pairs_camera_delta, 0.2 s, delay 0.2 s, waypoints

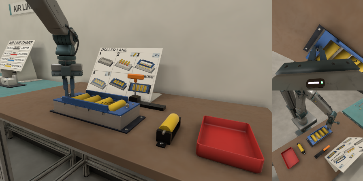R -278 10 658, -2 97 23, 98 -3 22, 12. Base. Camera 239, 2 -97 -24

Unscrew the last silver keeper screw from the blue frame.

position x=+1 y=-1 z=+0 rotation rx=+1.1 ry=-56.6 rz=-13.4 grip=-12 | base forward=+0 left=+0 turn_left=+0.0
